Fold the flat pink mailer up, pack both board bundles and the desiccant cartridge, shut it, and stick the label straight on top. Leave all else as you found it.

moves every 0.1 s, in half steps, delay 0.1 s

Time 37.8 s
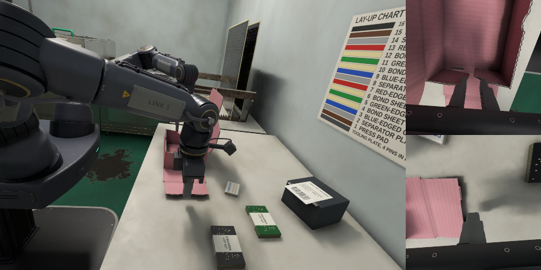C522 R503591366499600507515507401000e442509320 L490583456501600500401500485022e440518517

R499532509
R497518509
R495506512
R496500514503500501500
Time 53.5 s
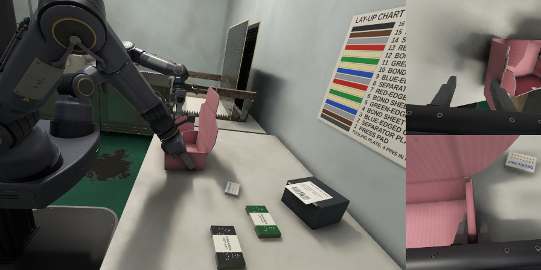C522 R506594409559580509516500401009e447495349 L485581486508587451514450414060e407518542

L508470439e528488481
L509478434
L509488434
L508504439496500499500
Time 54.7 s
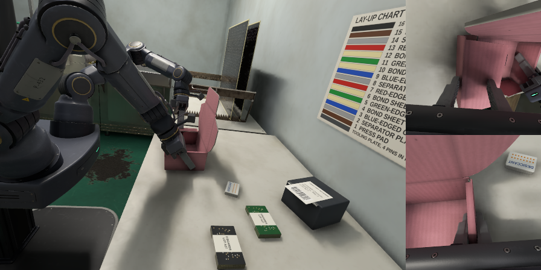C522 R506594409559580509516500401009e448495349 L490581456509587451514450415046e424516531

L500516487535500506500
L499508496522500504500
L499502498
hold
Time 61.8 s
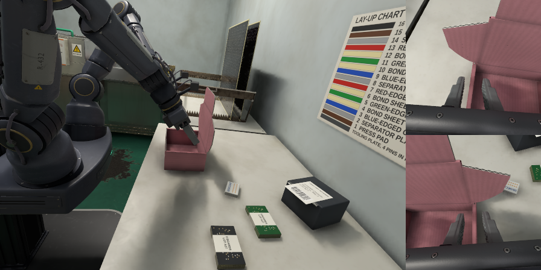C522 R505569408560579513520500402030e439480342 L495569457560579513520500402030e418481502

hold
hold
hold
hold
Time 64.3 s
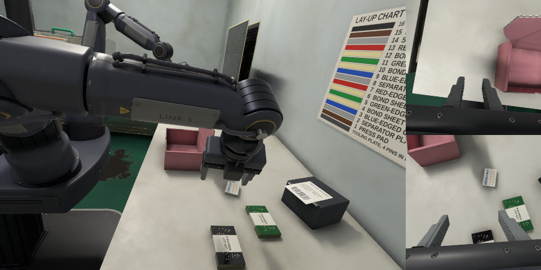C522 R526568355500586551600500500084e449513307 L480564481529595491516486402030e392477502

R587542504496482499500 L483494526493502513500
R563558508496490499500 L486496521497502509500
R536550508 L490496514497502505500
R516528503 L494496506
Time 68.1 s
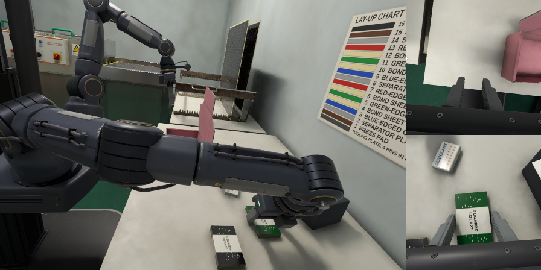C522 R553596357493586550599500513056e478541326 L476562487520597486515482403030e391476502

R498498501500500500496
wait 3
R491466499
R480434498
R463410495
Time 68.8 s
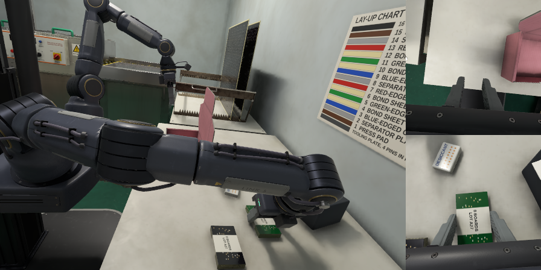C522 R553594357493586550599500513056e478540325 L476562487520597486515482403030e391476502

R448408495500500500500
R436414495500504500500
R424428497500510500500
R410448499502516499500e407438443
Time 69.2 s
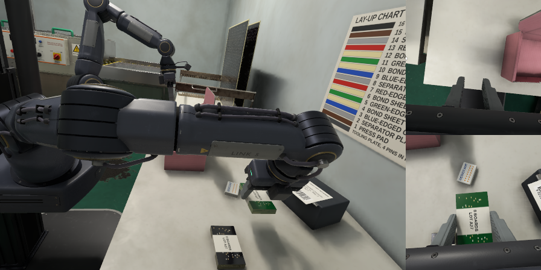C522 R543576356494587549599500512056e468526317 L476562487520597486515482403030e391476502

R401470504502522499500e394440447
R397486505501526502500
R395490505501530502500
R397494513503532501500
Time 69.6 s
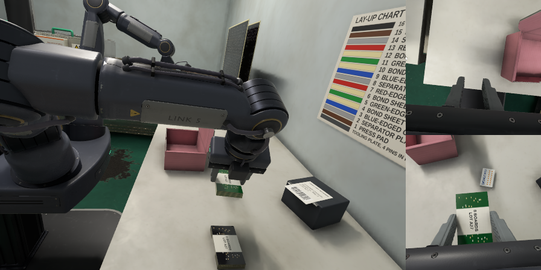C522 R522568356502587550600499496056e445511306 L476562487520597486515482403030e391476502

R403496526502534499500
R424498553500540500500
R447498579501546502500
R471498595501546502500
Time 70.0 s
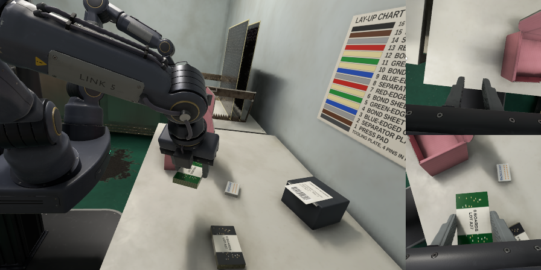C522 R503568362516587548595499470056e423494311 L475562487520597486515482403030e391477502

R485498601500546500500
R494498596500542500500
R496498589502538499500e518480538
R495496585502536499500e526488530
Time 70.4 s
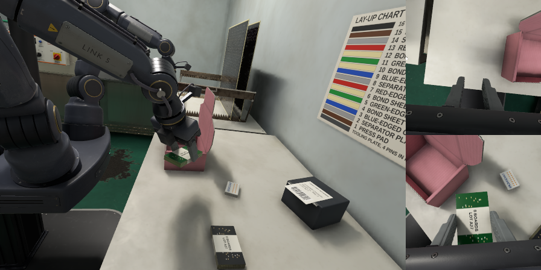C522 R499568382530587540580500440056e420482326 L476562487520597486515482403030e391477502

R495496579502534499500
R495496579500534500500
R493498580500536500500
R493498584502538499500
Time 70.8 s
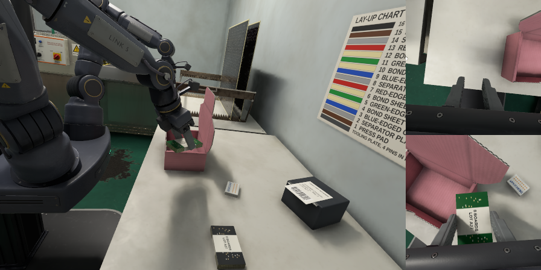C522 R498568400539587531562500422056e427479333 L476562487520597486515482403030e391476502

R492498590502540499500
R492498597502542499500
R490498602502542499500e587518586
R490502604502542499500
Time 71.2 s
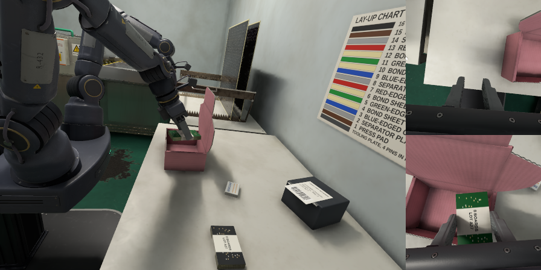C522 R497569418546587518537500407056e442480345 L476562487520597486515482403030e391476502

R490508595502534499500
R488518581500518500500
R489516554500506500500
R494508523502502499500
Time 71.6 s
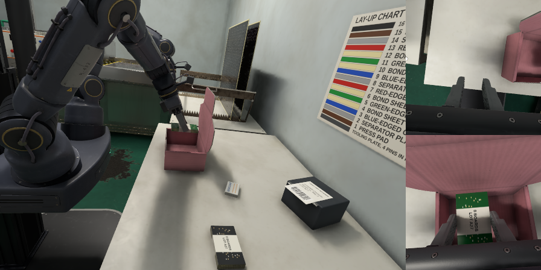C522 R495571439549587507514499401056e456485365 L476562488520597486515482403030e391476502

hold
hold
hold
R509522501
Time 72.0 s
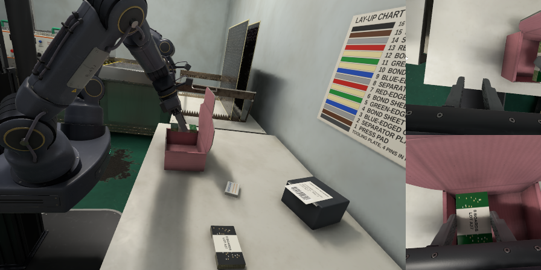C522 R495572442550587507513500401056e457486368 L476562487520597485515482403030e391476502

R520546502
R515558500
R504560499e527526521
R497560499e527528521
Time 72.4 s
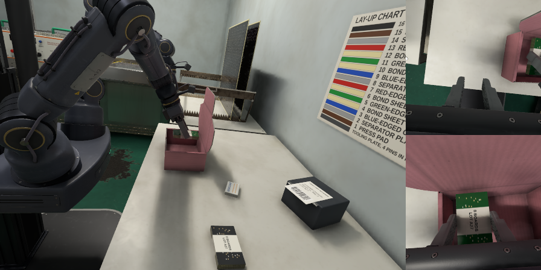C522 R498580442550587507514500401056e461489372 L476562488520597485515482403030e391476502

R497558499
R497546499
R499532498500500500510
R499516498500500500509
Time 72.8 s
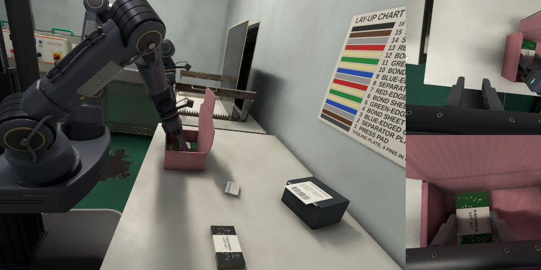C522 R498593442550587507514500401056e466494376 L476562488520597485515482403030e391476502

hold
hold
hold
hold
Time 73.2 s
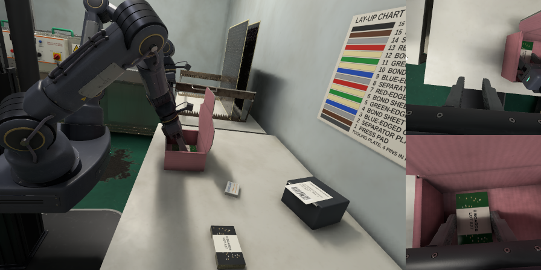C522 R498595442550587507514500401065e467495377 L476562488520597485515482403030e391476502

hold
hold
R497454499
R499410496500500500519
R498394482500494500500
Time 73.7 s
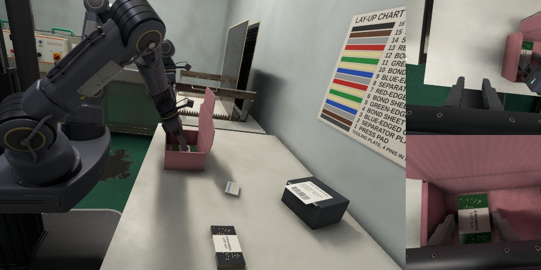C522 R498589442550587507514500401065e466494376 L476563488520597485515482403030e391476502

R499408463498486501500
R503434434499476503500e456472405
R502464413497466503500
R505484400497462503500
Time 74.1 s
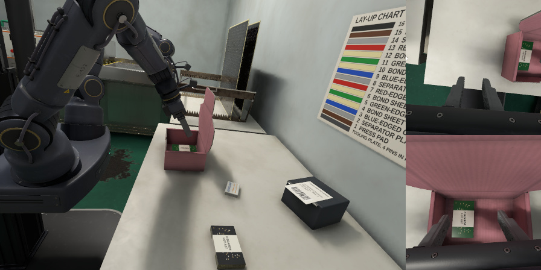C522 R498572432547587513527500404084e455485360 L476562488520597485515482403030e391476502

R502492399497460503500
R502494399495460504500
R503494394495460504500
R503496394495460504500e434500437
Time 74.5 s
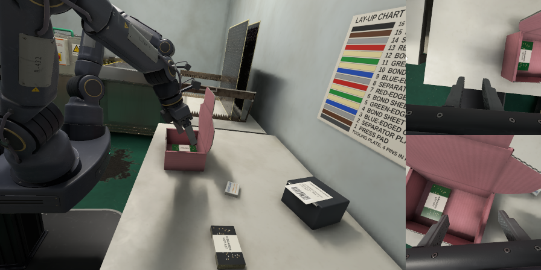C522 R499570411540589523554498416084e441482340 L476562487520597485515482403030e391476502

R500496393495458504500e439506444
R500496393495458506500
R500496393497458505500
R501496395497460503500
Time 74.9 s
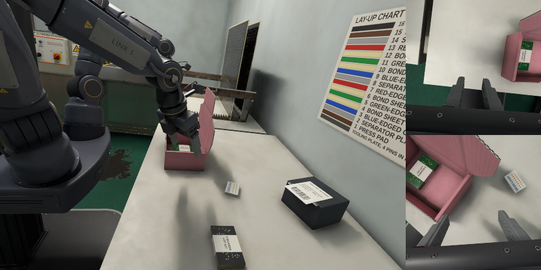C522 R499569388528591531576498435084e427482328 L476562487520597485515482403030e391477502

R502496393495460504500
R505496394495460504500e493532450
R509498395497458503500
R520500397496458501500
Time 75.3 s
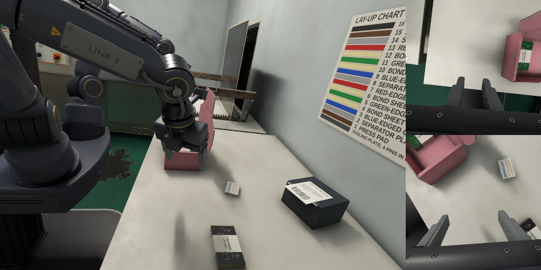C522 R500568366516592536592499461084e422487319 L476562487520597485515482403030e391477502

R535500403496458501500
R551502409498458501500
R560508418498460501500
R563522428498464501500
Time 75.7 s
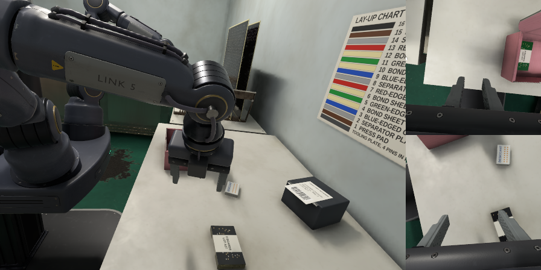C522 R509568345504592538600500491084e430500307 L476562487520597486515482403030e391477502

R565536438497468499500
R548552464497480499500
R531558490
R515538502
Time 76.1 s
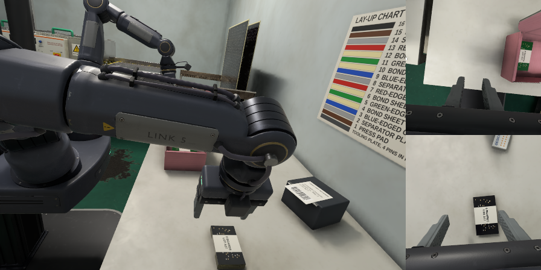C522 R521577334496592538599500510084e445514304 L476562487520597486515482403030e391476502

R505512503
R501500502
hold
hold
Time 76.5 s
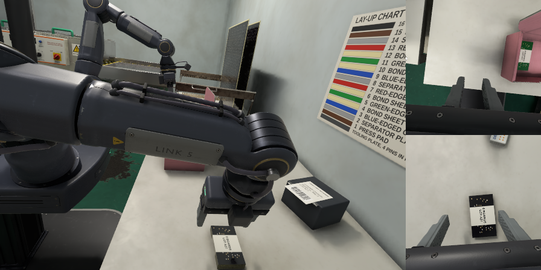C522 R523581335496593537599500510084e447517304 L476562487520597486515482403030e391476502

hold
R513520500e516524497
R525544499
R523558501
R514552504500500500500
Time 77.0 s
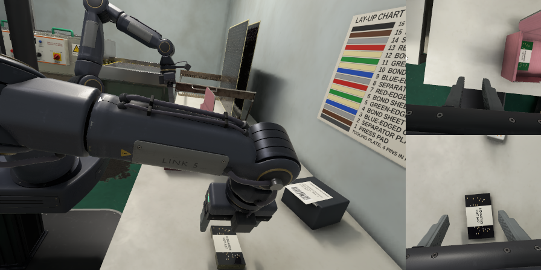C522 R525586335496593537599500510084e450521304 L476562487520597486515482403030e391477502

R504542505
R499530504
R497518503
hold
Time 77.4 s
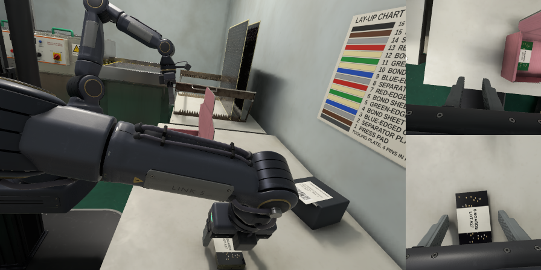C522 R527595335496593537599500510084e453526303 L476562487520597486515482403030e391476502

hold
R498496501500500500496
hold
hold
R500498500500500500496
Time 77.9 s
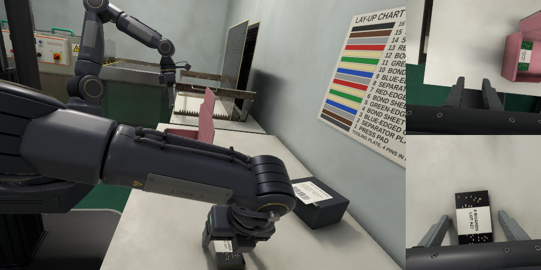C522 R527596335496593538599500510081e453527303 L476562487520597486515482403030e391476502

hold
R499498503500500500496
hold
R498498501500500500496
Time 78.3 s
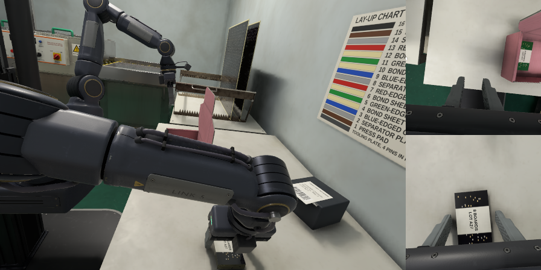C522 R527596335496593538599500510073e453527303 L476562487520597486515482403030e391476502

hold
R498498501499500498496
hold
R498498501500500500496
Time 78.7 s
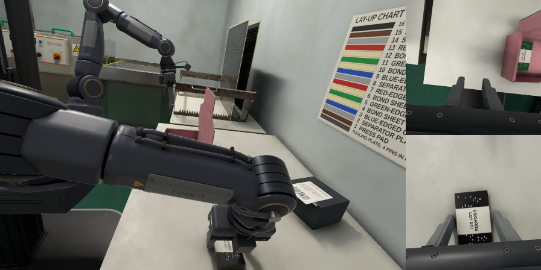C522 R527596335496593538599500510065e453527303 L476562487520597486515482403030e391476502

hold
R498498501500500500496
hold
R498498501500500500496
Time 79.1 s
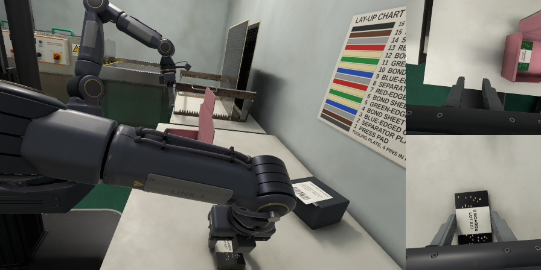C522 R527596335496593538599500510057e453527303 L476562487520597486515482403030e391476502

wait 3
R498498501500500500496
hold
hold
R494466500
R485430498
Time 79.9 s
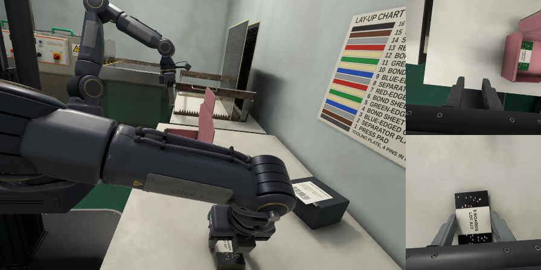C522 R527596335496593538599500510056e453527303 L476562487520597486515482403030e391476502

R472406498
R461404502500502500500e458448500
R447412519500510500500
R437426539500520500500
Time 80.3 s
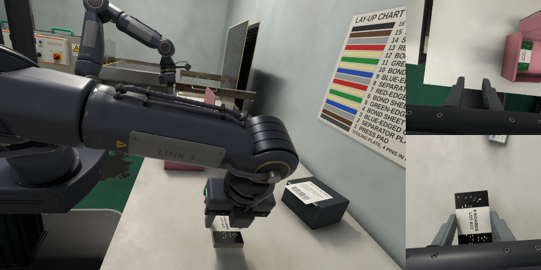C522 R522579335497593537600500510056e447516304 L476562487520597486515482403030e391476502

R432452559500530500500
R431472576500536500500
R437488587503542501500
R448494594503548501500
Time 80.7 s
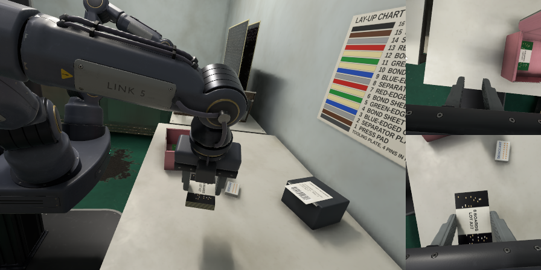C522 R508568346505593537599499489056e431500308 L476562487520597486515482403030e391476502

R464496599500552500500e464436559
R477498601500554500500
R487498605502558499500
R494498602502560499500
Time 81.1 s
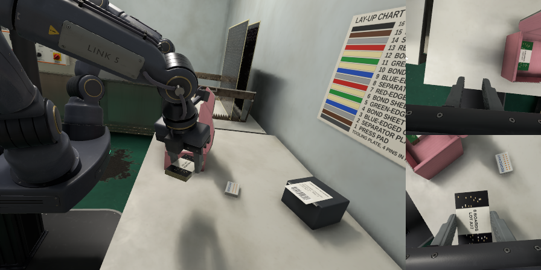C522 R500568368518593533588500453056e422486320 L476562487520597486515483403030e391476502

R497498599502556499500
R497498597500554500500
R496498594500554500500
R494498590502554499500
